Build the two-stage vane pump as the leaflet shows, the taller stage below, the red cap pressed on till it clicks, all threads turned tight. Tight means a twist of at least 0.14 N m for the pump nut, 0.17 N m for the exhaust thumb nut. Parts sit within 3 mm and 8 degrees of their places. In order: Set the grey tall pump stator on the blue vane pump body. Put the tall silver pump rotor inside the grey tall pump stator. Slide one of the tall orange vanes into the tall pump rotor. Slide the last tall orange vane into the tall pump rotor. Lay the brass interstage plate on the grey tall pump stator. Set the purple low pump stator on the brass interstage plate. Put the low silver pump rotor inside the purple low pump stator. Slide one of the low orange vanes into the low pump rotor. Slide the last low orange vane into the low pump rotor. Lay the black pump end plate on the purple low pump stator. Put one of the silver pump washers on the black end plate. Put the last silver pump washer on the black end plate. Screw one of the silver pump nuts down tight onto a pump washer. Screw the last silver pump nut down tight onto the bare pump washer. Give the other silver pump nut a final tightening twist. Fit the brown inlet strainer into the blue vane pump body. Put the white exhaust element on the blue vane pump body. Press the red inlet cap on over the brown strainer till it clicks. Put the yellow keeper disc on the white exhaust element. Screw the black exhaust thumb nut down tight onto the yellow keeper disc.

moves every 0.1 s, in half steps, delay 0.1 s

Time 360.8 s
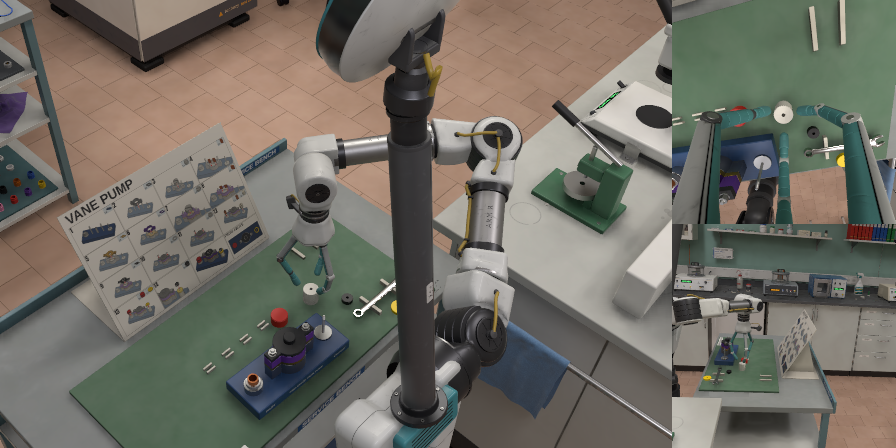C546 R502825524500600500599500511046t500471700i525514700m475515700e588746545

R500540497
R499538496
R500526497
hold
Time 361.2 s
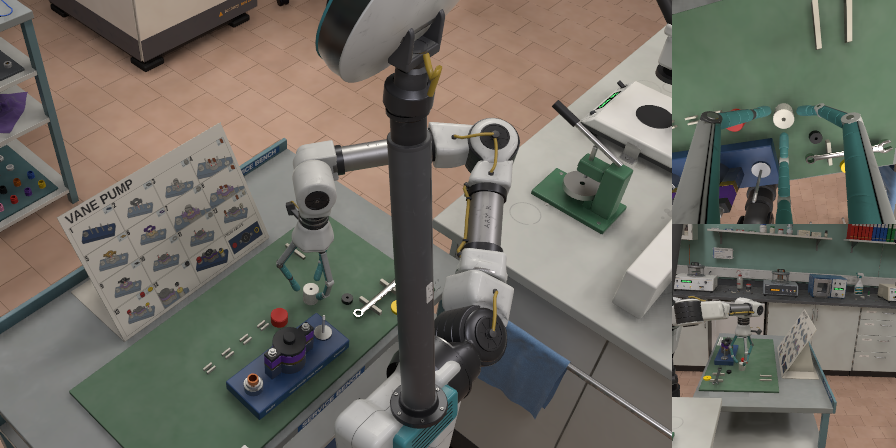C546 R502831523500600500599500511046t500471700i525514700m475515700e587748546

R500504497
Rt500503500i497498500m503498500
Rt500506500i495497500m505497500
Ri495497500
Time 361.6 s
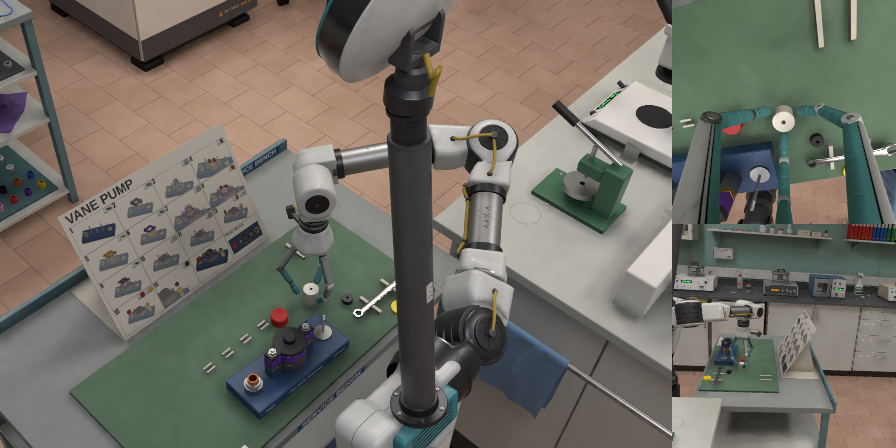C546 R502833524500600500599500511044t500471700i524514700m475514700e587749546

Rt500506500i495497500m505497500
Rt500506500i495497500m505497500
Rt500506500i495497500m505497500
Rt500503499i496498499m503498499
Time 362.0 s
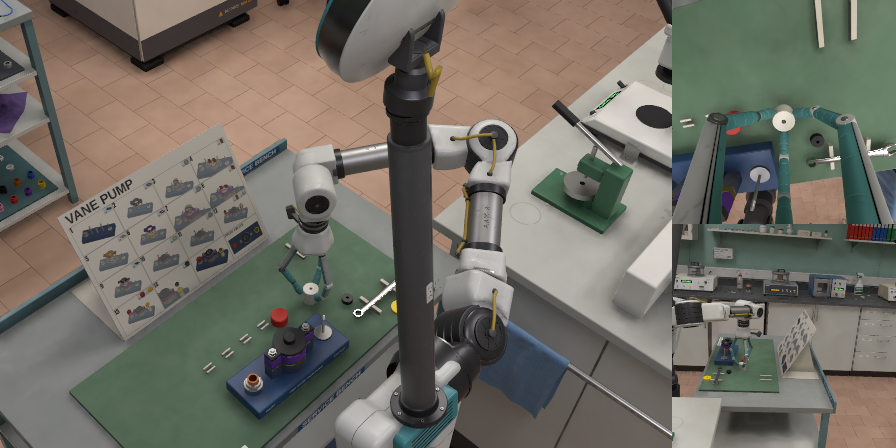C546 R502833523500600500599500511030t500479700i518510700m481511700e587749546

Rt500506497i491495496m509495496
R500496497t500507497i490494496m510494496
R500484497
R500468497
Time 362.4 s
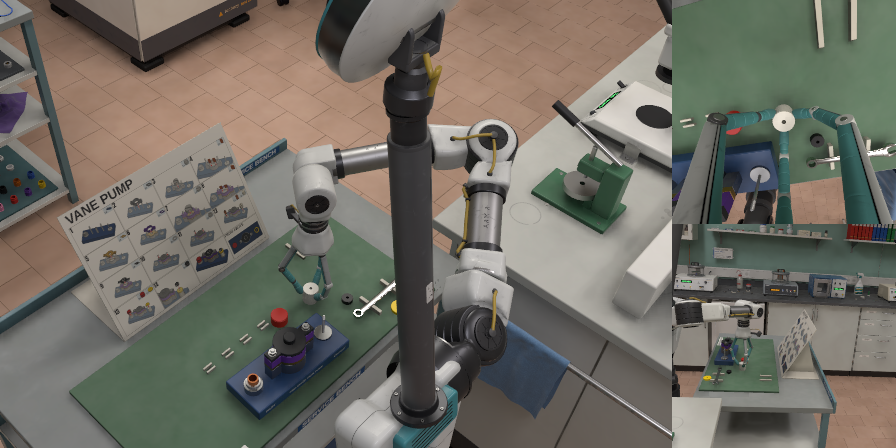C546 R502833523500600500599500511028t500480699i517510700m482511699e587749546

R500456497
R500454497e506484492
R500466497
hold
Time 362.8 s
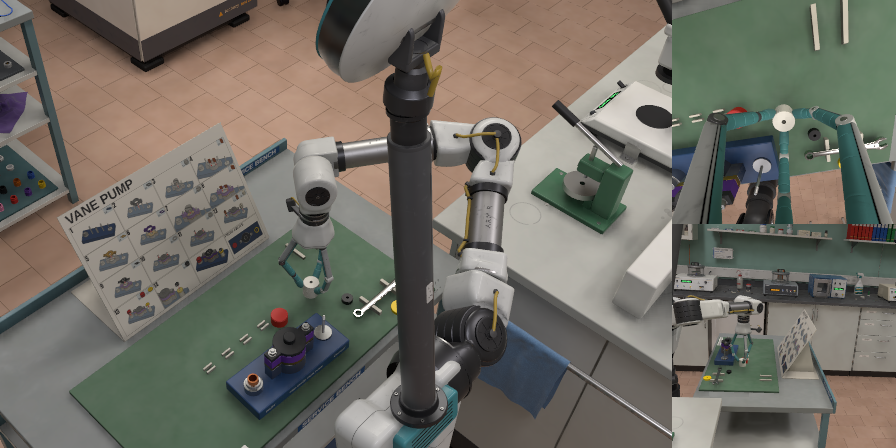C546 R502826523500600500599500511028t500480699i517510700m482511699e588747545

hold
hold
hold
R503480485500502500500
R507464471500504500500
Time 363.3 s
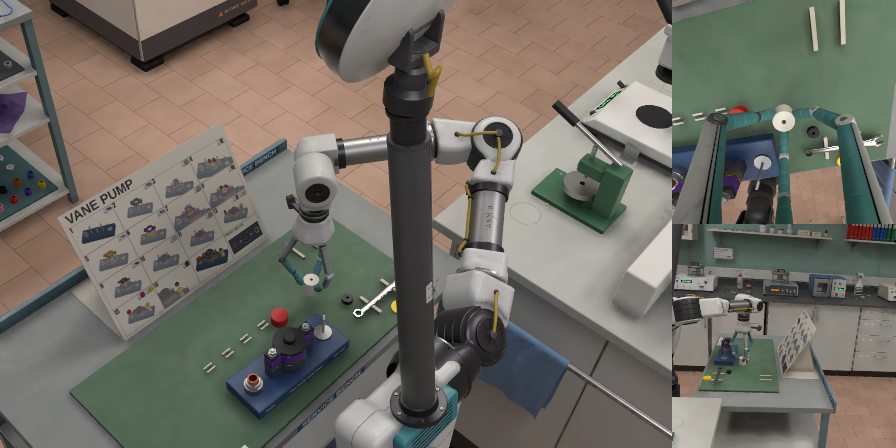C546 R502825523500600500599500511028t500480699i517510700m482511699e588746544

R513444447500510500500
R517432428500512500500
R522424412502516499500
R523420404502518499500e502452477
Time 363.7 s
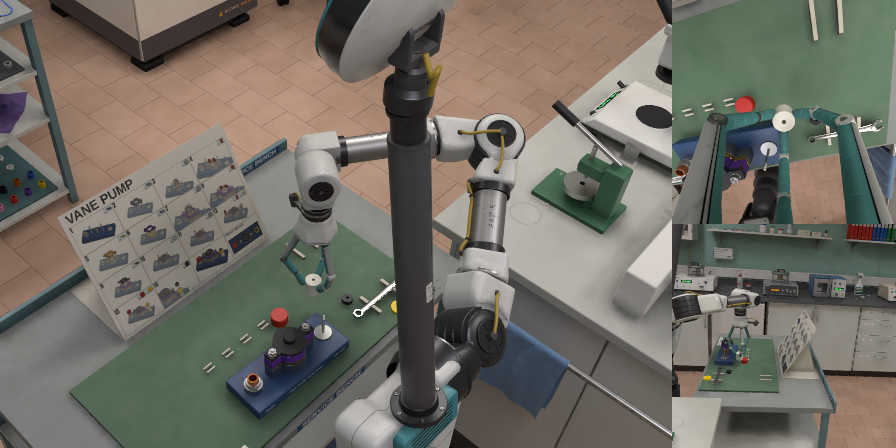C546 R503818517500600500600500507028t500480699i517510700m482511699e588743543

R523434401500520500500e500454476
R524454405499518498500e495470485
R520484422499514498500e490496501
R514508443e488508508
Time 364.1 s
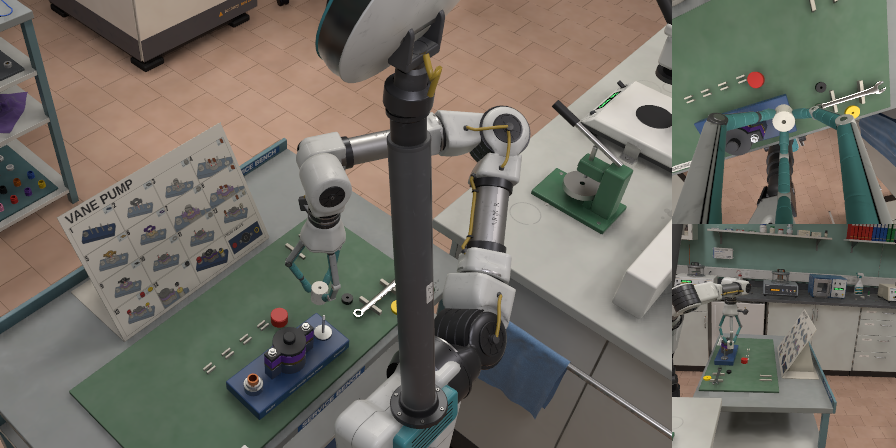C546 R507807502500600501600500496028t500480699i517510700m482511699e587735539

R510514465e494512508
Re501512507
R502502490
Ri492493497m509494497
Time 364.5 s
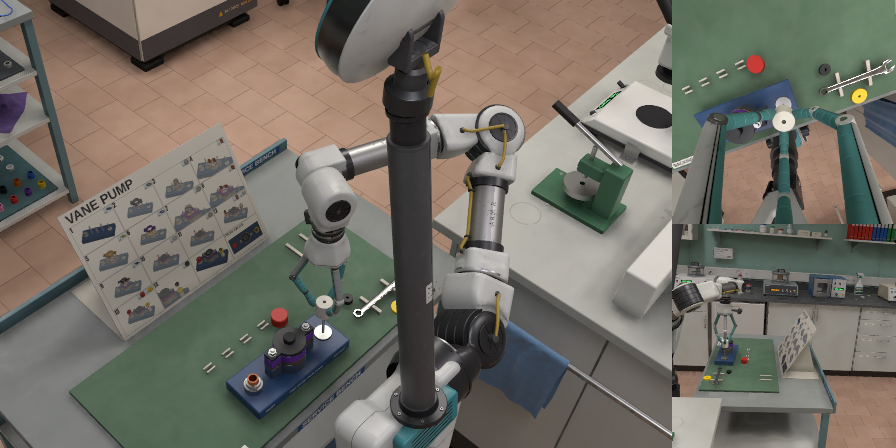C546 R509809495500600500600500493028t500480699i517510700m482511699e585735540

hold
hold
R500500497
hold
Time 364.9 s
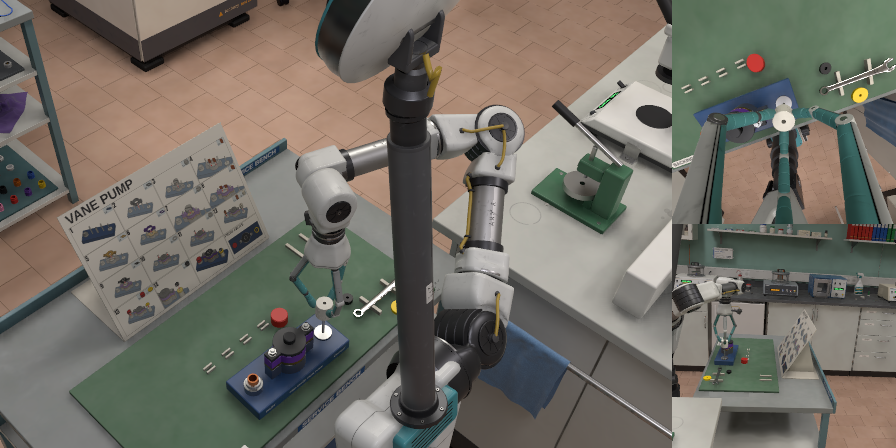C546 R509809495500600500600500493028t500479699i518509700m482511699e585735540

R500502497
R500504497
R500506497
R500508497
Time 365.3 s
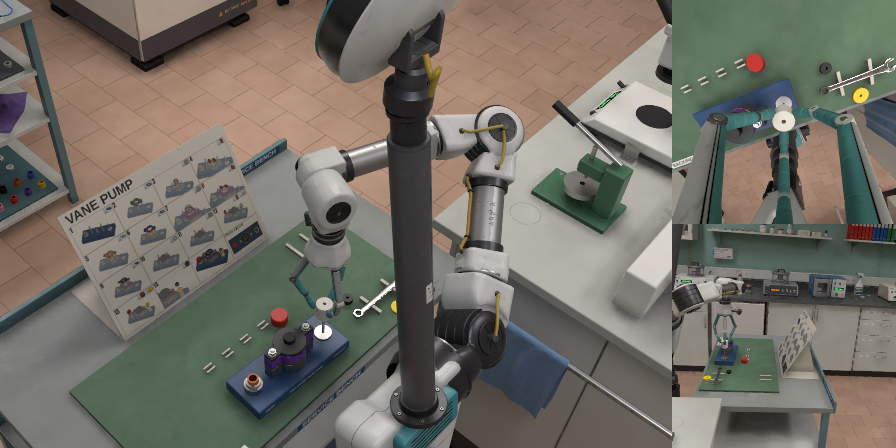C546 R509810495500600500600500493028t500479699i518509700m482511699e585736540

R499518496i491495497m508494498
R499530496
R500540497
R500542497
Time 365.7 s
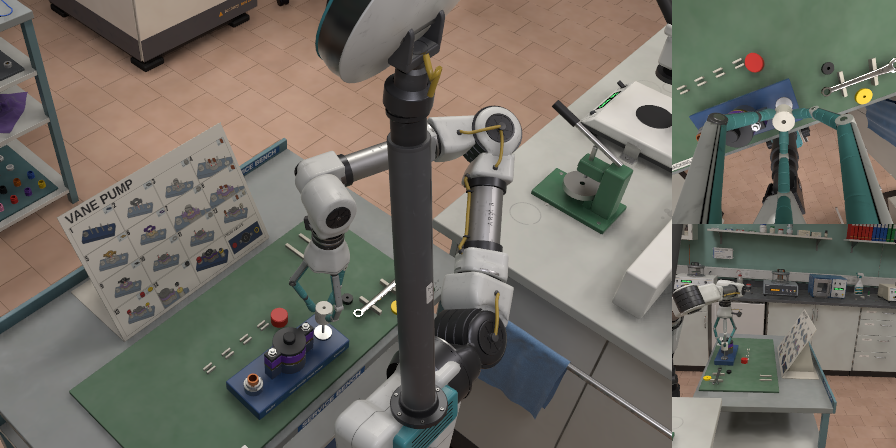C546 R509813495500600500600500493028t500480699i517510699m482510700e584737541

R500544497
R500544497e499516508
R500538497
R500530497
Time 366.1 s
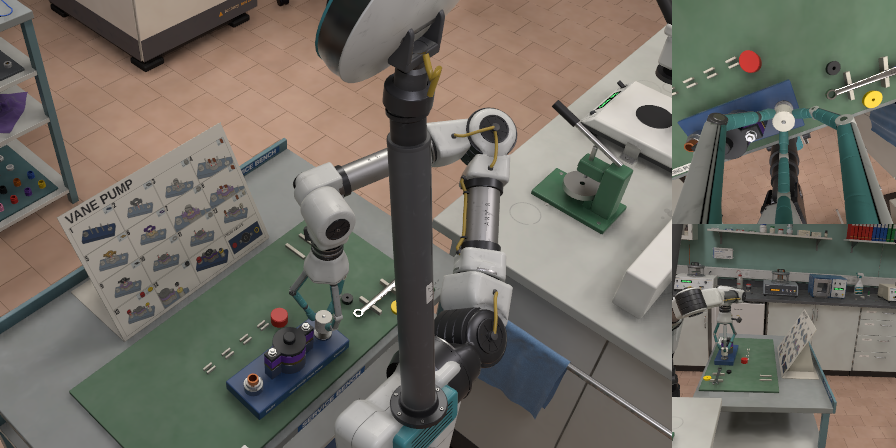C546 R509821495500600500600500493028t500480699i517510699m481510700e583739542

R500518497
hold
hold
hold
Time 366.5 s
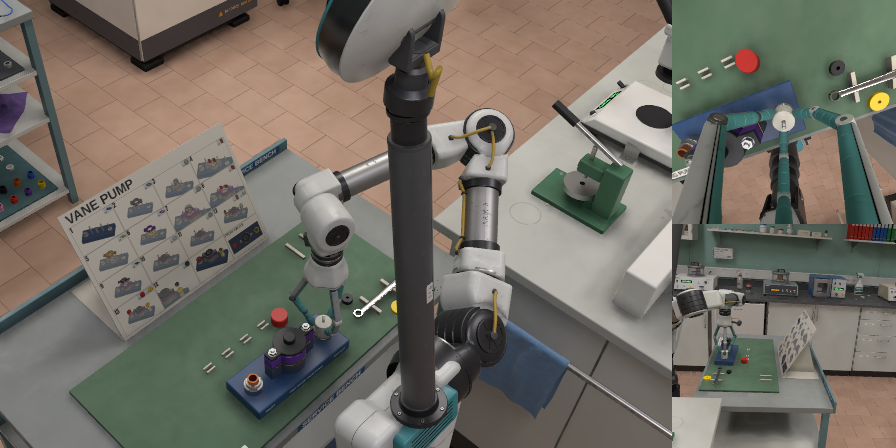C546 R509824495500600500600500493028t500480699i517510699m482510700e582740543

Rt500505499i494495498m507496498
Rt500502499i498498499m502499499
Rt500499500i501500500m499500500
Rt500499500i501501500m499501500
Rt500498500i501501500m498501500
Rt500498500i502501500m498501500
Rt500495500i505503500m495502500
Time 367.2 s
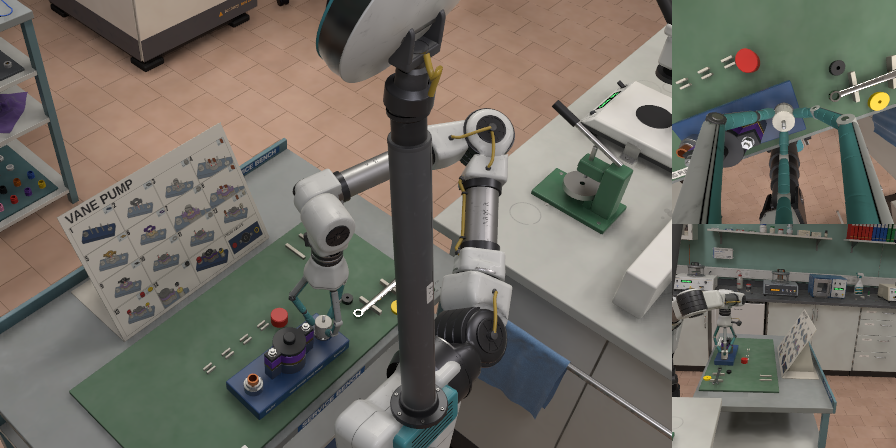C546 R509824495500600500600500493033t500477699i519511700m480512700e582740543

Ri505503500m496502500
hold
Rm500501500
R500494497
R500476497
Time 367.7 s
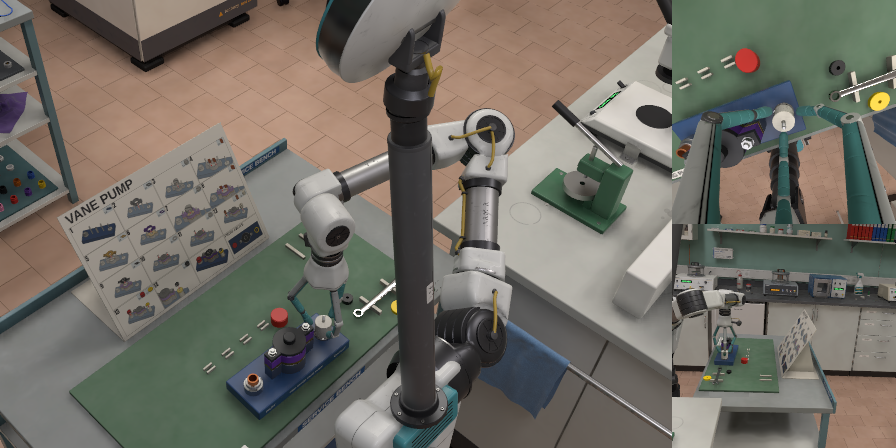C546 R509824495500600500600500493043t500473699i524514700m475514700e582740543

R497454497t500497500i502501500m498501500
R490434501501504502500
R478424508501510502500i502501500m498501500
R453430522500522500500t500499500e485472486
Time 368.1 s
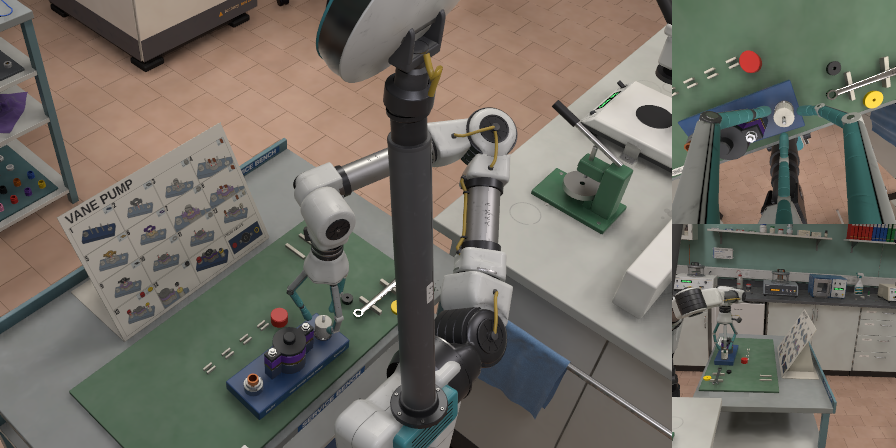C546 R508818495500600500600500492047t500470699i526515700m474515700e583739542

R427448538500532500500e466472487
R414496544500538500500e448486494
R414544544500538500500e439506505
R425578538500534500500e439520512
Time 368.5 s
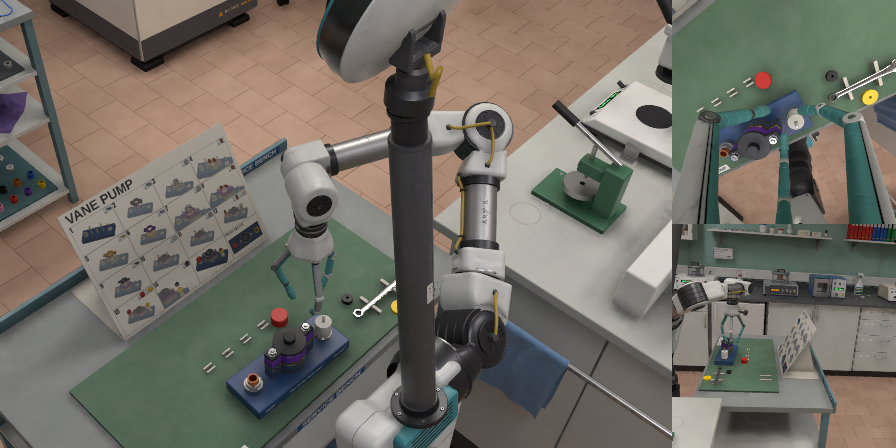C546 R499810500500600500598500478049t500469699i526515700m474515700e578734540

R436588533501528502500e445526513
R454580523501520502500
R466564516
R481540508
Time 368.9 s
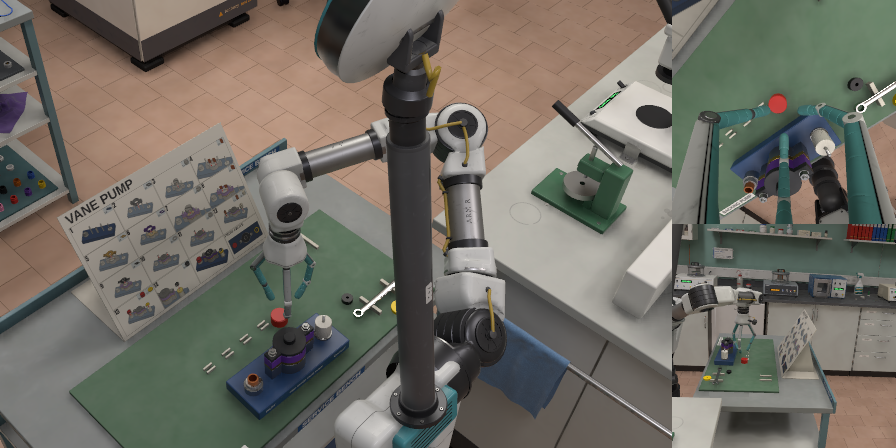C546 R488823506501600500592499462049t500469699i527515700m474515700e568737541

hold
hold
R500500497
hold
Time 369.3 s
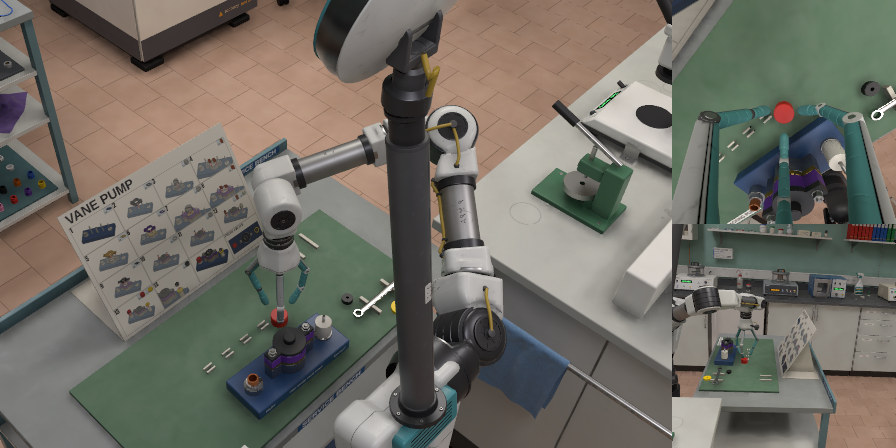C546 R485828508500600500591500460049t500469699i527515700m474515700e566739542

hold
R500516497
R500532497
R500542497
R500540497
